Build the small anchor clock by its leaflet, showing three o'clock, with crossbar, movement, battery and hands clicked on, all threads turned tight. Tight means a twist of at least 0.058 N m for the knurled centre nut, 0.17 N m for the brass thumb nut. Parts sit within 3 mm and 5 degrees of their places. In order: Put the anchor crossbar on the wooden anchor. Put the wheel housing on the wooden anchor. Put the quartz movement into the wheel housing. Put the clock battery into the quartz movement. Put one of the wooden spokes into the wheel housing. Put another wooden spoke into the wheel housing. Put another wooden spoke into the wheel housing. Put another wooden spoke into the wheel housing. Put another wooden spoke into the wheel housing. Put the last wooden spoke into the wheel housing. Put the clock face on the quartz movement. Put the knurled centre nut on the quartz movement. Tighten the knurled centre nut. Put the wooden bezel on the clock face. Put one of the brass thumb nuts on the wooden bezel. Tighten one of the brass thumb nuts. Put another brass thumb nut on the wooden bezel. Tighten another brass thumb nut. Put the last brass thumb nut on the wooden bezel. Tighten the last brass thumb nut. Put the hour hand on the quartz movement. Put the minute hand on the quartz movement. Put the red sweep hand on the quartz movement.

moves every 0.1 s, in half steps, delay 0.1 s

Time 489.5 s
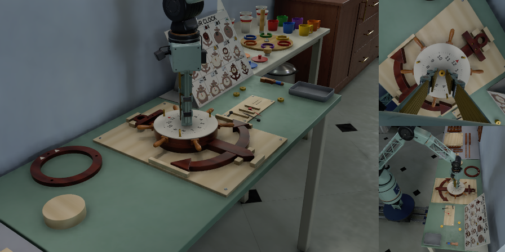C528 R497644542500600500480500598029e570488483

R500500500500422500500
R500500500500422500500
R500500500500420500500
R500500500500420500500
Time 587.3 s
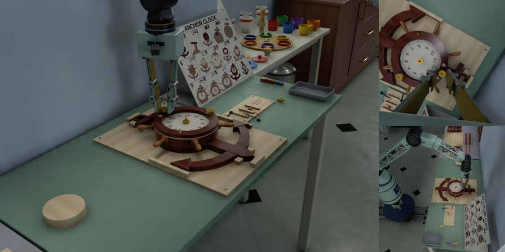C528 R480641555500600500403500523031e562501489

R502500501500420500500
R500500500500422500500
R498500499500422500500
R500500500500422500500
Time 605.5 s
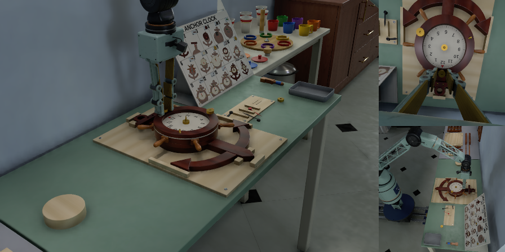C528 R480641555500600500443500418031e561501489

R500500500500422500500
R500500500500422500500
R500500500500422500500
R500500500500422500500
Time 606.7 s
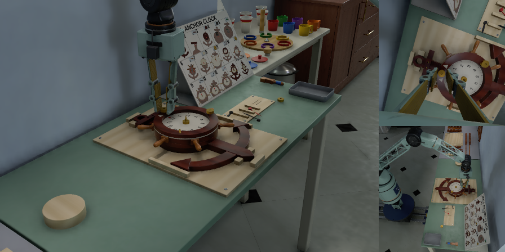C528 R480641555500600500593500464031e561502490

R500500500500422500500
R500500500500422500484
R500500500500446500500
R500500500500478500500
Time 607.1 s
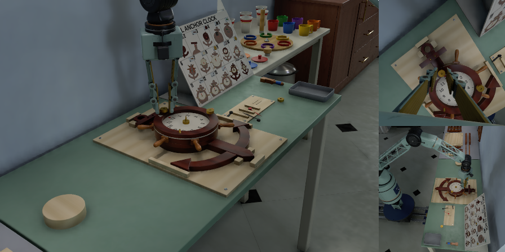C528 R480641555500600500597500523031e561502490

hold
hold
hold
hold
R500502500500524500490
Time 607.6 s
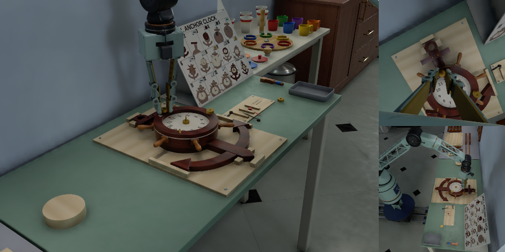C528 R480641555500600500594500533022e561502490

R500502500500558500500
R500502500500576500500
R502502501500578500500
R502502501500578500500
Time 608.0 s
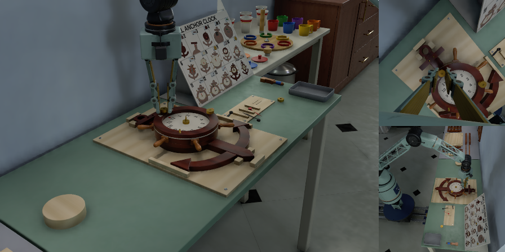C528 R480641555500600500600500497022e561502490

R502502501500578500500
R503502499500578500500
R503502499500578500500
R503502499500578500500
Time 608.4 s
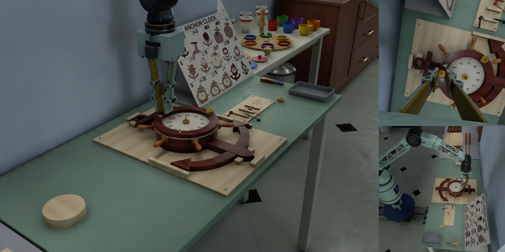C528 R480641555500600500581500441022e561501490

R502502501500580500500
R503502499500580500500
R503502499500578500500
R503502499500578500500
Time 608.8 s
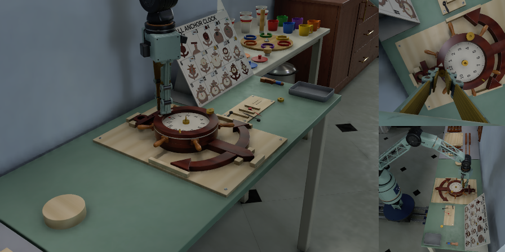C528 R480641555500600501533501405022e561501489

R503502499498578499500
R503502499498578499500
R503502499498578499500
R503502499500578500500
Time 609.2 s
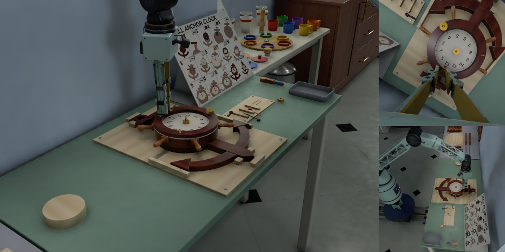C528 R480641556500600500473500404022e561501489

R503502499500578500500
R503502499498578499500
R503502499498578499500
R503502499498578499500
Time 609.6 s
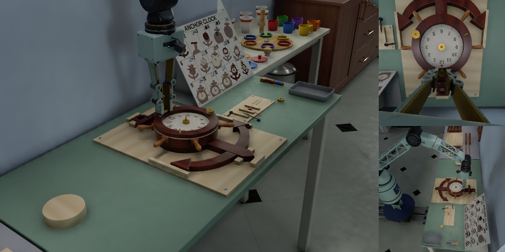C528 R480641556500600501424500436022e561501489

R503502499500580500500
R503502499500578500500
R501502498500578500500
R501502498498578499500
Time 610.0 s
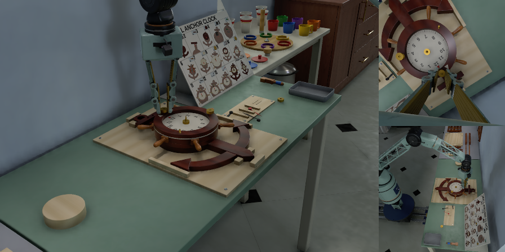C528 R480641556500600501400500490022e561501489

R503502499498578499500
R503502499500578500500
R501502498500580500500
R501502498500580500500
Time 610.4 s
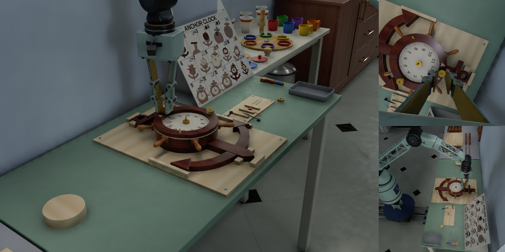C528 R480641556500600500413500549022e561502490

R501502498499578502500
R501502498499578502500
R501502498500578500500
R501502498500578500500
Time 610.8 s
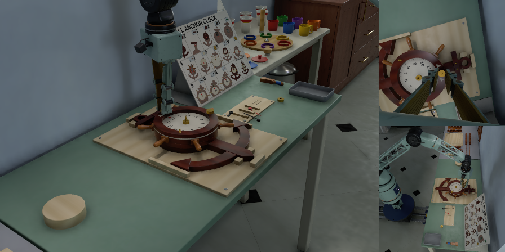C528 R480641556500600500456500590022e562501490

R501502498500578500500
R501502498500578500500
R501502498500578500500
R500502500500566500500
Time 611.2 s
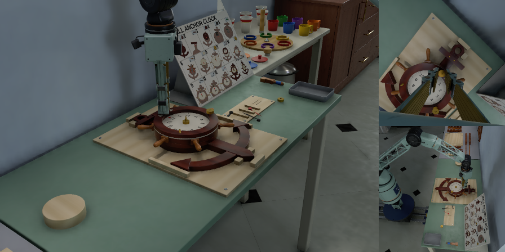C528 R480641555500600501514499599022e561501489

R500502500500536500500
hold
hold
R501500498500498500510
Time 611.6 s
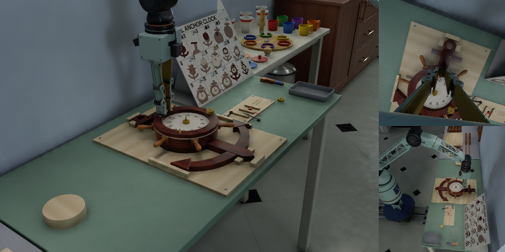C528 R480641555500600501544499590022e561502489

R500500500500498500509
hold
R500500500
R500500500500498500500
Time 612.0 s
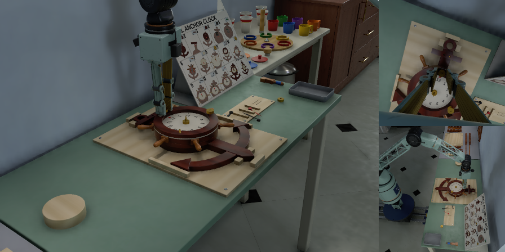C528 R480641555500600501544499590031e561502489

R500500500500474500500
R500500500500442500500
R500500500500424500500
R500500500500420500500
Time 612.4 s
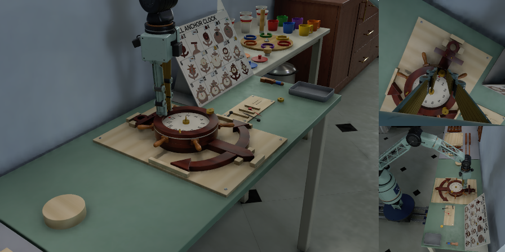C528 R480641555500600501524499597031e561501489

R500500500498420499500
R500498500498422499500
R500500500500422500500
R500500500500422500500
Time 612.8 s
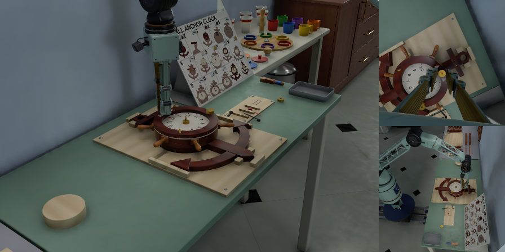C528 R480641555500600500464500593031e561502490

R500500500500422500500
R500500500500422500500
R500500500500422500500
R500500500500422500500
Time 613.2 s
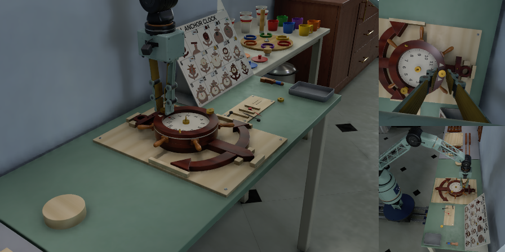C528 R480641555500600500417500556031e561502490

R500500500500420500500
R500500500500420500500
R500500500500422500500
R500500500500422500500
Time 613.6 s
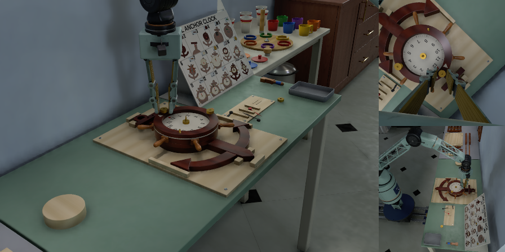C528 R480641555500600500400500499031e561502490

R500500500500422500500
R500500500500422500500
R500500500500422500500
R500500500500422500500
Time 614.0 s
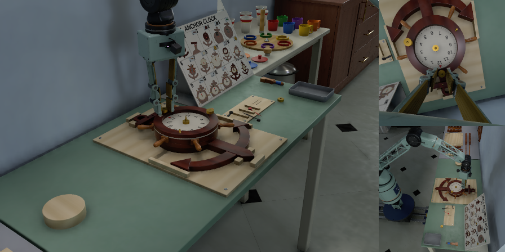C528 R480641555500600500418500442031e562502490

R500500500500422500500
R500500500500422500500
R500500500500422500500
R500502500500422500500
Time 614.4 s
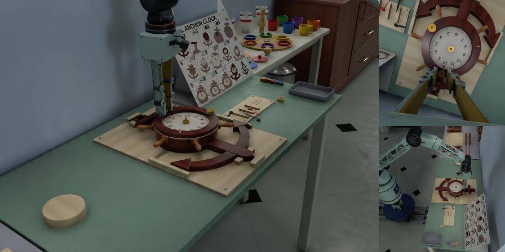C528 R480641555500600500466500406031e562502490

R500500500500422500500
R500500500502422501500
R500500500502422501500
R500500500500422500500
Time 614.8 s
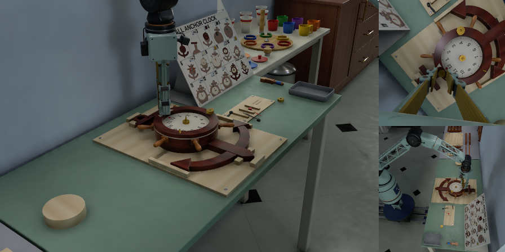C528 R480641555500600500525500403031e562502490

R500500500500422500500
R500500500500422500500
R500500500500422500500
R500500500500422500500
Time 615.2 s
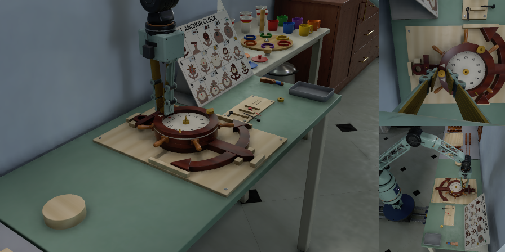C528 R480641555500600500575500434031e562502490

R500500500500422500500
R500500500500420500500
R500500500500420500500
R500500500500422500500
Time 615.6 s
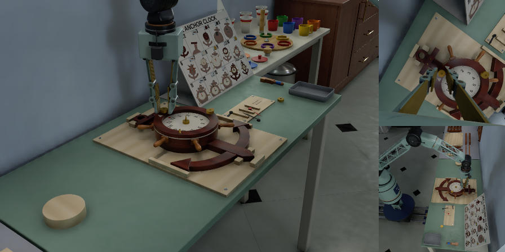C528 R480641555500600500599500489031e561502490

R500500500500438500484
R500500500500468500500
hold
hold
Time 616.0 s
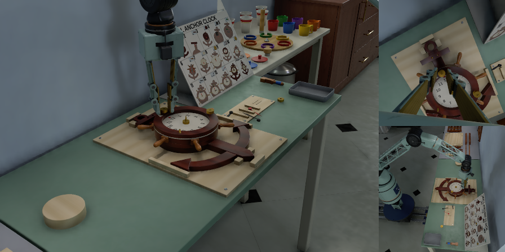C528 R480641555500600500594500533029e561502490

hold
hold
R500500500500516500500
R500502500500548500490
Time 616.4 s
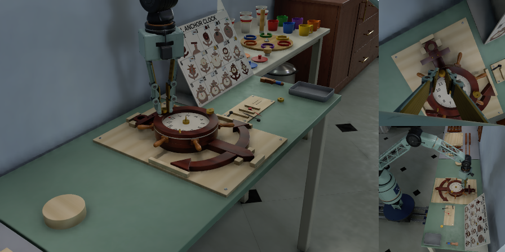C528 R480641555500600500594500533022e561502490

R500502500500572500500
R502502501500580500500
R502502501500580500500
R502502501500580500500
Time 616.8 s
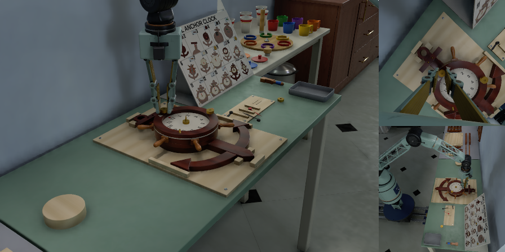C528 R480641555500600500599500486022e561502490

R502502501500580500500
R502502501500580500500
R503502499500582500500
R503502499500582500500
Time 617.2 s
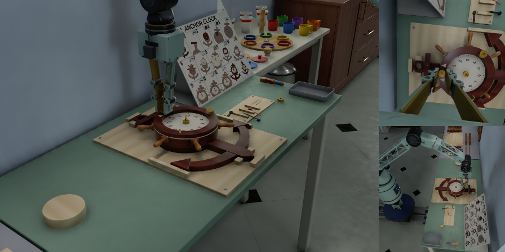C528 R480641555499600500573501431022e561501490

R503502499500580500500
R503502499498580499500
R503502499498580499500
R503502499500580500500
